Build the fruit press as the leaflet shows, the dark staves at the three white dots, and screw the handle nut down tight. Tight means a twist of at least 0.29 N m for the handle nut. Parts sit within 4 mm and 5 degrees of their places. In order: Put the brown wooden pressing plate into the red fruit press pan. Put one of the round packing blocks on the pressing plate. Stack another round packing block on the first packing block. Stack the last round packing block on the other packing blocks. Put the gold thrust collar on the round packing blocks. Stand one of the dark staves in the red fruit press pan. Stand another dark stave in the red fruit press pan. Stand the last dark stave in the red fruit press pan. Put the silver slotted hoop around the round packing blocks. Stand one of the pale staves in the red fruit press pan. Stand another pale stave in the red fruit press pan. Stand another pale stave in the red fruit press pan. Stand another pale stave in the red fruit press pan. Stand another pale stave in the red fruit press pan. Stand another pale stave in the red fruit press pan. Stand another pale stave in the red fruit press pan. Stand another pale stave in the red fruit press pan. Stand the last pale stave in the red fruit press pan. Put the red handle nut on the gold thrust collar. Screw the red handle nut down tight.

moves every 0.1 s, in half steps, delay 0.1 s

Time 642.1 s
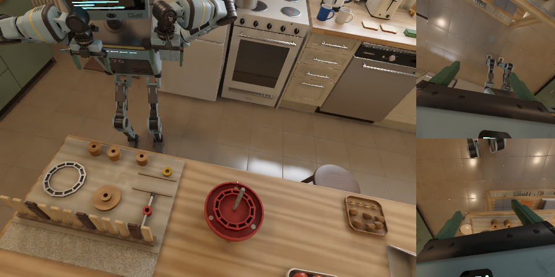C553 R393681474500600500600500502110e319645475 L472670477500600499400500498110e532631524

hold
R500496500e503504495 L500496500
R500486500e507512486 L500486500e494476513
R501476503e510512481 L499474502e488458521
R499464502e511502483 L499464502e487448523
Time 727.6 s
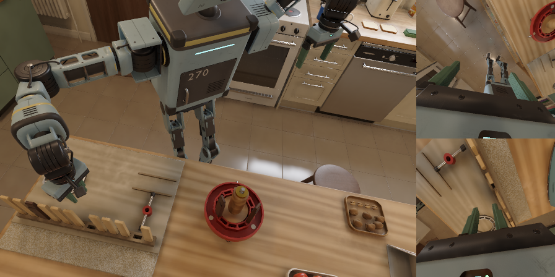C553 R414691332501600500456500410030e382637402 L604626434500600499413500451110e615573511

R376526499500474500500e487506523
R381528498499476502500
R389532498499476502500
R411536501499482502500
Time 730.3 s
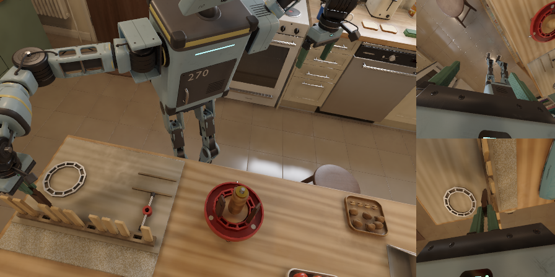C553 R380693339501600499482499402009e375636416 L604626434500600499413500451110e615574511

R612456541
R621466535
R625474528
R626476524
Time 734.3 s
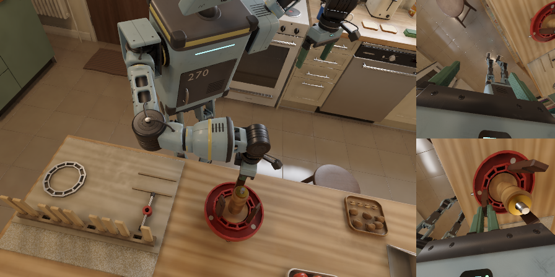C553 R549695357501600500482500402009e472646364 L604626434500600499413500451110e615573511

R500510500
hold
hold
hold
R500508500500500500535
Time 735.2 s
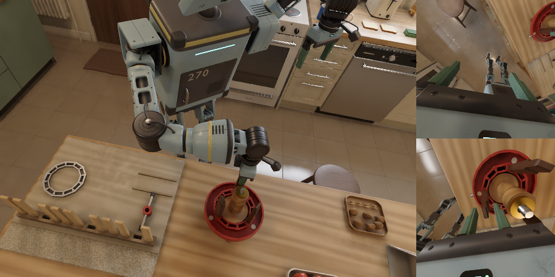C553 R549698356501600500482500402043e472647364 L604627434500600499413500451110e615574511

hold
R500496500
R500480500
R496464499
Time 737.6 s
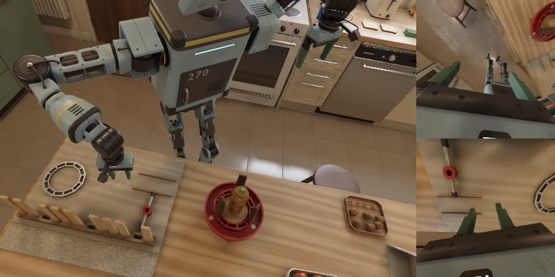C553 R436716362500600500400500498044e379636408 L604626434500600499413500451110e615573511

R375542508502544501500
R376540506500544500500
R379546509500544500500
R392548507500542500500
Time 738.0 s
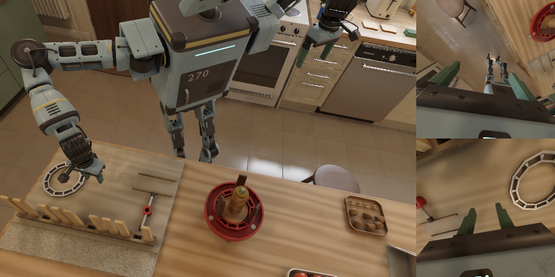C553 R409725364501600500405501530044e374631420 L604626434500600499413500451110e616574511

R418544504499528502500
R448534502499512502500
R477518502
R494506501
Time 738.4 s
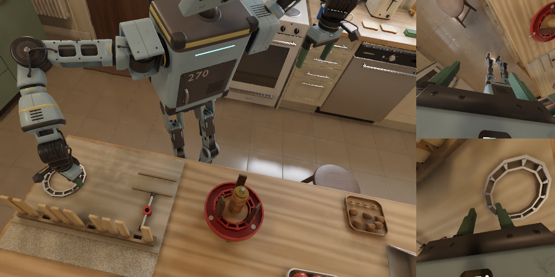C553 R391734364501600500413501550044e374631422 L604626434500600499413500451110e616574511

hold
hold
hold
hold
R500520500
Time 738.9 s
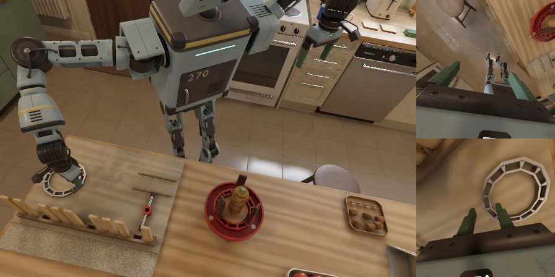C553 R390735364501600500413501550044e374631421 L604626434500600499413500451110e616574511

R499538502500502500500e503518481
R496546502e504520479
R497542501
R499528502
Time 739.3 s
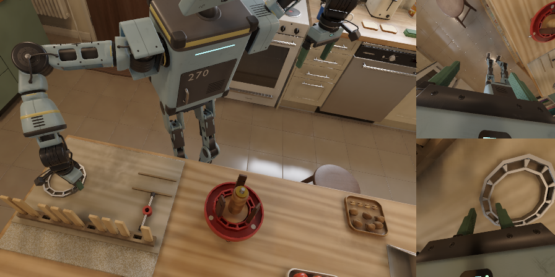C553 R390741364501600500414501551044e375633418 L604626434500600499413500451110e615574511

hold
hold
hold
R500500500502500501460
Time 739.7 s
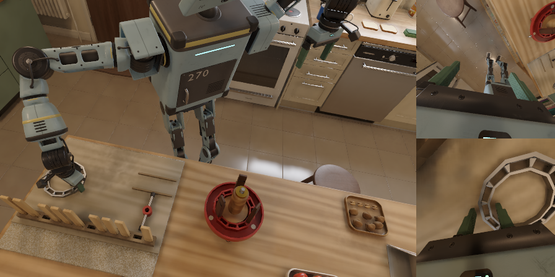C553 R390744365501600500414501551044e375635416 L604626434500600499413500451110e615574511

R500500500502500501460
R500500500500500500465
hold
R500498500
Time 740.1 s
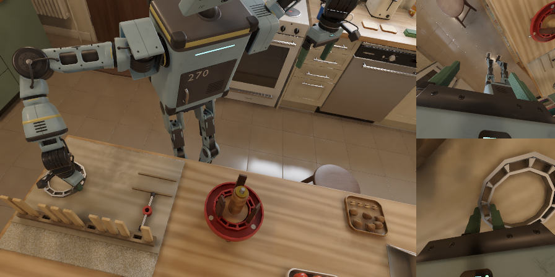C553 R390744365501600501414500551022e375635416 L604626434500600499413500451110e615574511

R503484499
R509468497
R533456486
R563448474500498500500
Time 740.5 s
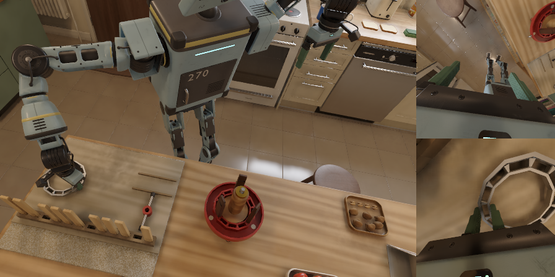C553 R390742364501600500414501551022e375633418 L604626434500600499413500451110e615574511

R587446467500494500500
R601446464500492500500
R609448462500494500500
R608450464502494501500
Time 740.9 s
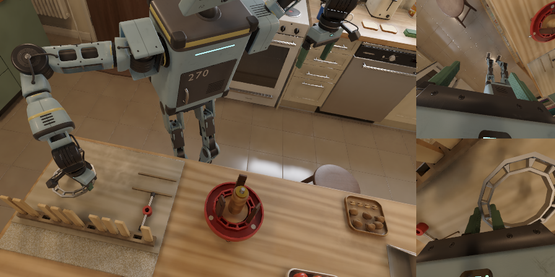C553 R408730358501600500412501548022e376634415 L604626434500600499413500451110e615574511

R609450466502494501500
R610450468500494500500
R612452469500492500500
R614452470500492500500
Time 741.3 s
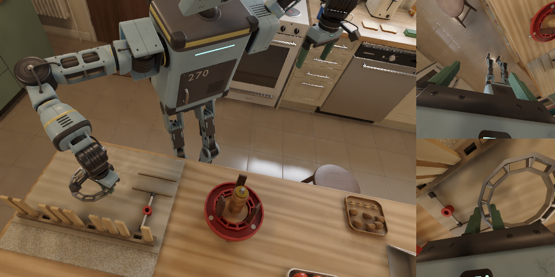C553 R431719351500600500410500544022e381639403 L604626434500600499413500451110e615574511

R614452473500494500500
R614454473500494500500e561514426
R615456475500494500500
R615454475500492500500
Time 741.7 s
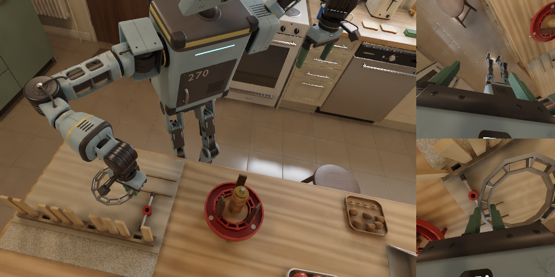C553 R456709345500600500408500539022e393644388 L604626434501600499413500451110e615574511

R614456480500492500500
R615454478500494500500
R614456480500494500500
R616458481500492500500
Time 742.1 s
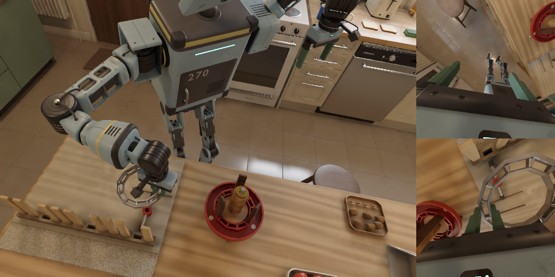C553 R480699341500600500406500535022e411645373 L604626434500600499413500451110e615574511

R619458483500492500500e606484455
R617460486500494500500
R619458488500494500500
R619462490499494502500
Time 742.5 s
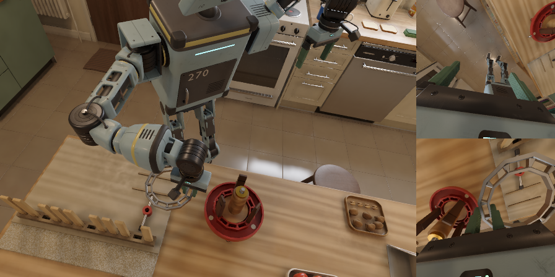C553 R506690337500600501405500530022e434642364 L604626434501600499413500451110e615573511

R621462491497492501500
R620464493498492499500
R620468496498492499500
R621472499500492500500
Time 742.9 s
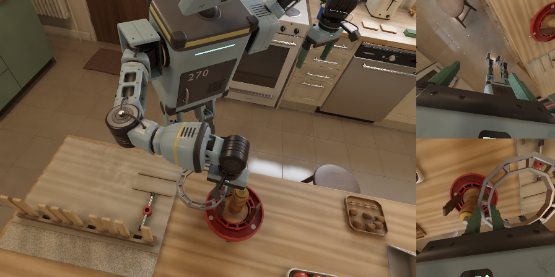C553 R532682336500600501403500524022e460638362 L604626434500600499413500451110e615574511

R614482501500494500500
R604492502497494501500
R578506501
R548518500498498499500
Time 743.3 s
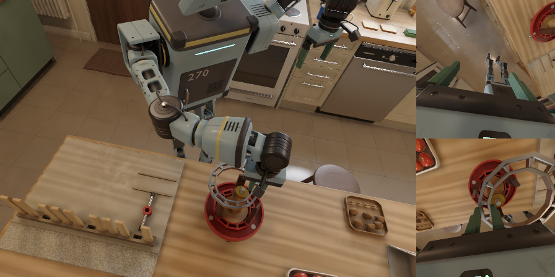C553 R557678336500600501402500519022e488634369 L604626434500600499413500451110e615574511

R520520499
hold
hold
R500498500
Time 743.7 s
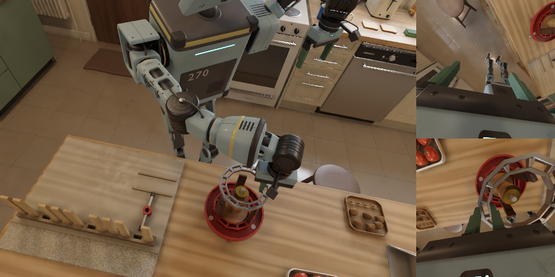C553 R563681337501600501402501518022e496635373 L604626434500600499413500451110e615574511

hold
hold
hold
R501516503501498503500
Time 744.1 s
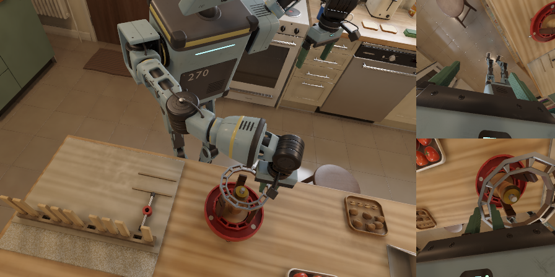C553 R563681337501600500402501518022e496635373 L604626434500600499413500451110e615574511

R502532504
R502540504
R500538500502500501500
R498532499
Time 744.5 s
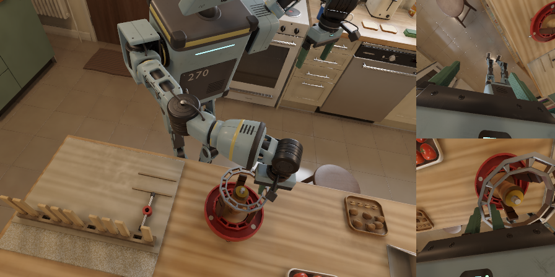C553 R564687337500600501402500518022e496638373 L604627434500600499413500451110e615574511

R499524502
R501520503
R500522500
R500528500
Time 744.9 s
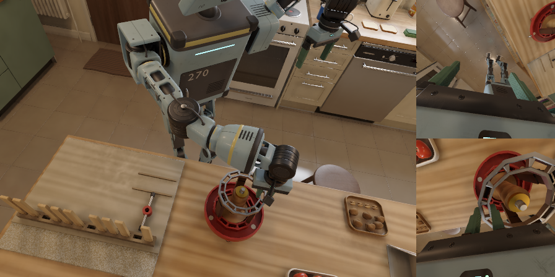C553 R564693337500600501402499518022e496641373 L604626434500600499413500451110e615574511

R500534500
R500530500
R500520500
hold
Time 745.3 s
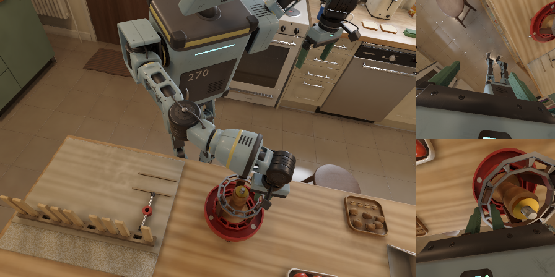C553 R564699337500600502402499518022e497644374 L604627434500600499413500451110e615574511

R499504502
hold
hold
R500506500501500498515
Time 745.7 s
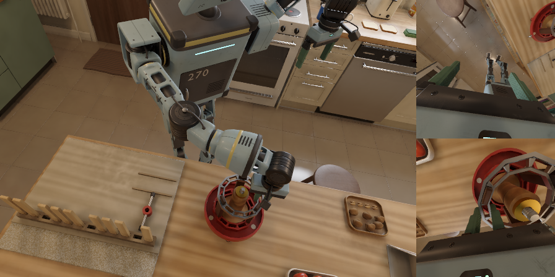C553 R564700337499600501402499518022e497645374 L604626434500600499413500451110e615574511

hold
hold
hold
R500486500
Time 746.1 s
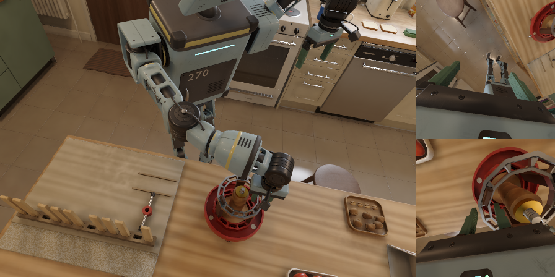C553 R564701337500600502402500518037e496645373 L604627434500600499413500451110e615574511

R500468500
R495446489500504500500
R486424474500508500500
R467422452500522500500
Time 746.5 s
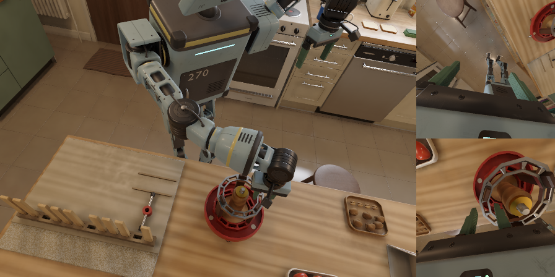C553 R563692335500600501402500520037e496642373 L604626434500600499413500451110e615574511

R445440430500540500500
R424464419500552500500
R411482421499556502500
R401496429499558502500
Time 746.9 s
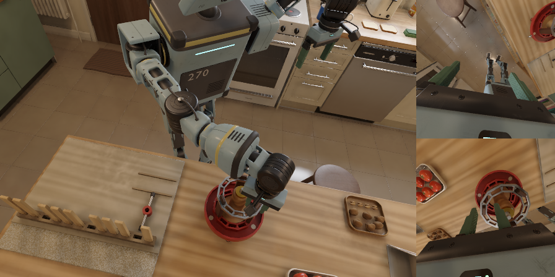C553 R550681320501600502412500548037e495634372 L604627434500600499413500451110e615574511

R393506441500556500500
R388514452500556500500
R385520464500556500500
R384524476500554500500
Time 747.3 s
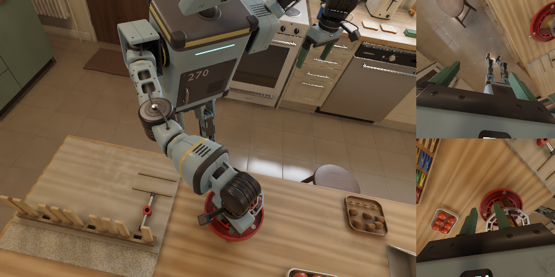C553 R527683308501600501441500580037e478635365 L604626434500600499413500451110e615574511

R380528485500554500500
R381532498500552500500
R381532505500550500500
R383534514502546501500
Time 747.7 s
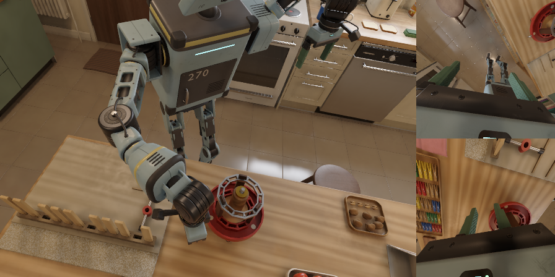C553 R501689306501600500476500597037e452640361 L604626434500600499413500451110e615574511

R385538522503546499500
R392540529501542498500
R401542530500538500500
R425542527502528501500
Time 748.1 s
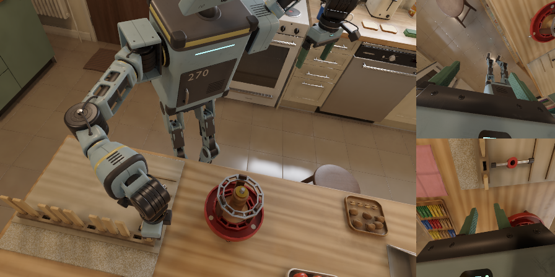C553 R477697310501600500509500600037e427644366 L604626434500600499413500451110e615574511

R455542518502514501500
R483538508
R496536502
R498526499
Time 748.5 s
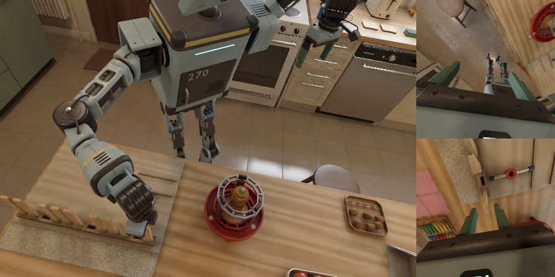C553 R469706313501600500519500598037e417647370 L604626434500600499413500451110e615574511

hold
R500502500
hold
hold
hold
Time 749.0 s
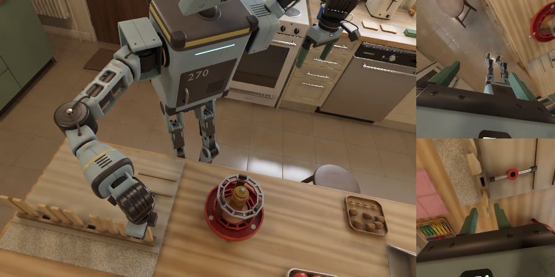C553 R468708313501600500519499598037e417648370 L604626434500600499413500451110e615574511

R500500500500500500463
hold
hold
hold
hold
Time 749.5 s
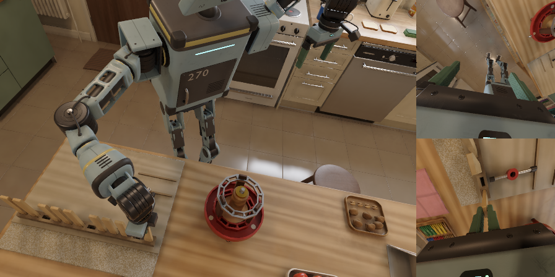C553 R468708313501600500519499598009e417648370 L604626434500600499413500451110e615574511

hold
R500488500
R500468500
R503454502
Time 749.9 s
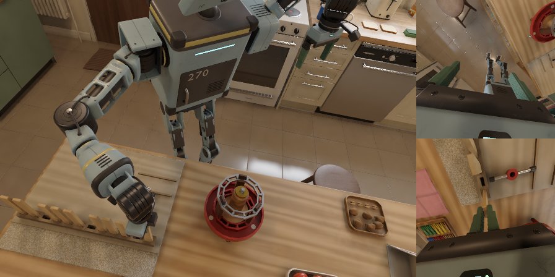C553 R468706313500600500519499598009e417648370 L604626434500600499413500451110e615574511

R510450507500498500500
R525450509500482500500e508478496
R540448512500452500500e519476489
R554444512500426500500
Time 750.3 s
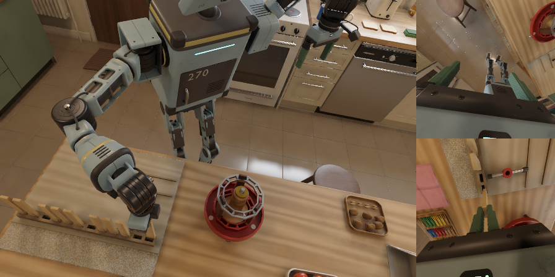C553 R472696315501600500509500600009e417644370 L604626434500600499413500451110e615573511

R564444511500414500500
R570442510500412500500
R571444509500410500500
R571444509500408500500
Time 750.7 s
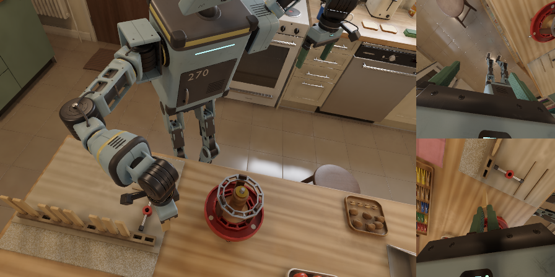C553 R486683318500600501447500585009e426640366 L604626434500600499413500451110e615573511

R571446509499408502500
R574448508499410502500
R575450506498408499500
R575452506498408499500
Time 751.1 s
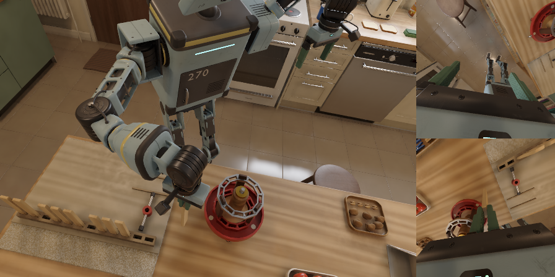C553 R501672320499600500406499533009e439635363 L604626434500600499413500451110e615573511

R572452507500408500500
R572454507500408500500
R573456505500410500500
R573458505500410500500
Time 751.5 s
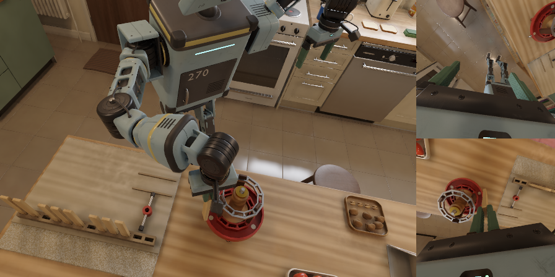C553 R517662321500600500406500465009e454629362 L604626434500600499413500451110e615573511

R573460505498408499500
R572464507498408499500
R570466506498408499500
R570470506500408500500
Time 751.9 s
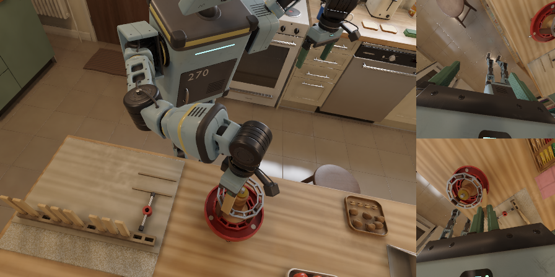C553 R533653323500600500449500414009e471623365 L604626434500600499413500451110e615573511

R567476504497410501500
R560486504497420501500
R544494503498436499500
R534500503500448500500
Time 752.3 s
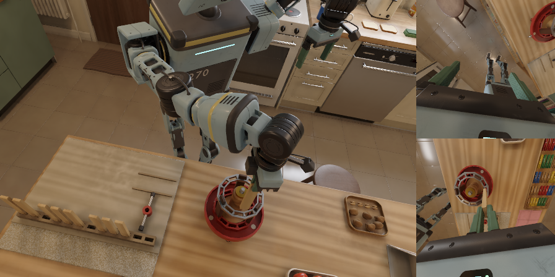C553 R547649324500600500509500400009e491618373 L604626434500600499413500451110e615573511

R528510502500462500500e576494553
R524520504497478501500e548506532
R513522502
R504510501500498500500
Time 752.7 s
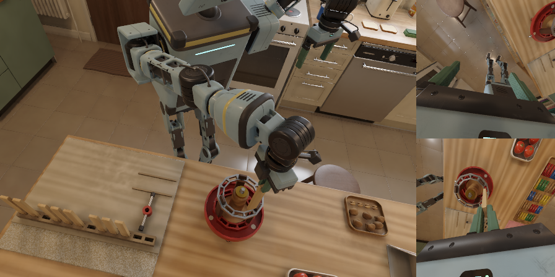C553 R552652325501600499532499405009e505617382 L604626434500600499413500451110e615574511

hold
hold
hold
hold
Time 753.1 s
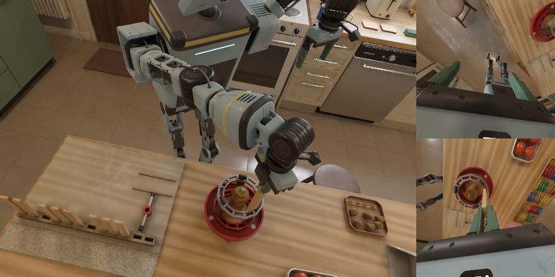C553 R552653325501600500533500405009e505618383 L604626434500600499413500451110e615573511

hold
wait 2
R499516497500498500500e492508487
R501530496502498501500e485516483
R502534494
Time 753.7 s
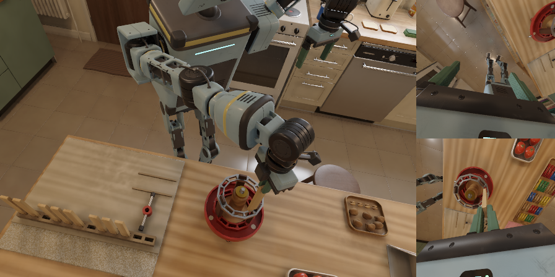C553 R552654325501600500533500406009e504618382 L604626434500600499413500451110e615573511

R503530495
R502520497
R500522500
R500528500
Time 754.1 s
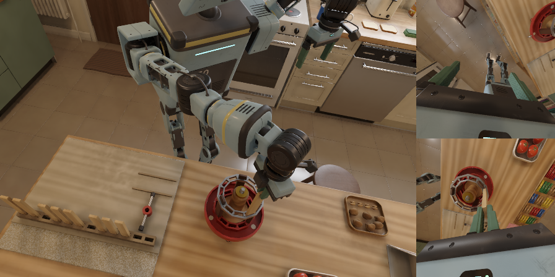C553 R553660323500600501533500406009e502622379 L604626434500600499413500451110e615574511

R498536499
R500554500
R500568500
R500576500
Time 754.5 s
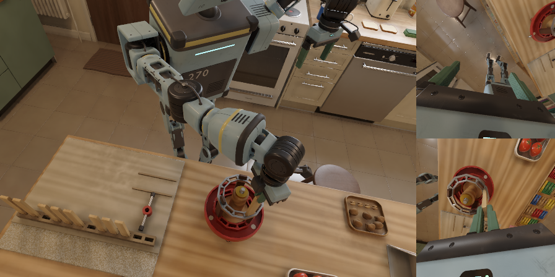C553 R553668324500600500533500406009e496626374 L604626434500600499413500451110e615574511

R501574498
R500570500
R500560500
R500544500
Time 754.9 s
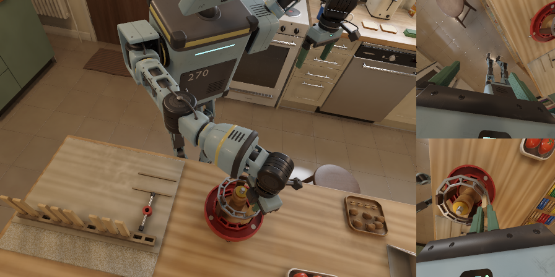C553 R553684324500600500533500406009e493634371 L604626434500600499413500451110e615574511

R500534500
R500530500
R503532499
R503528499
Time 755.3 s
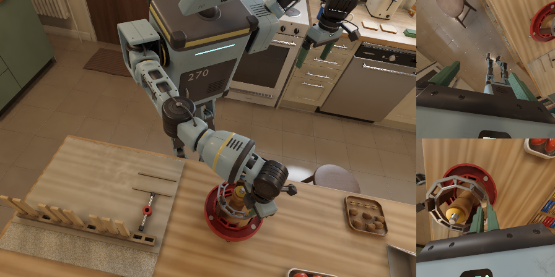C553 R552693324500600501533501406009e492638371 L604626434500600499413500451110e615574511

R501518498
R500510500
hold
hold
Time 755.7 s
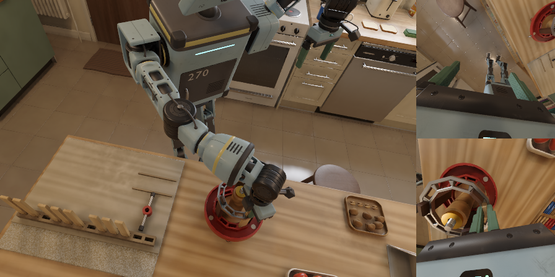C553 R553696324500600500533500406009e492640371 L604626434500600499413500451110e615574511

hold
R501508498500500500521
hold
hold
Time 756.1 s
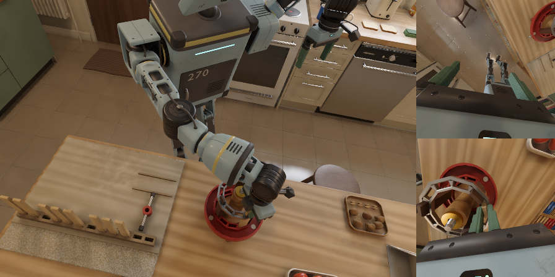C553 R553697324500600500533500406018e492640371 L604627434500600499413500451110e615574511

hold
R502488501
R502468501
R488458499
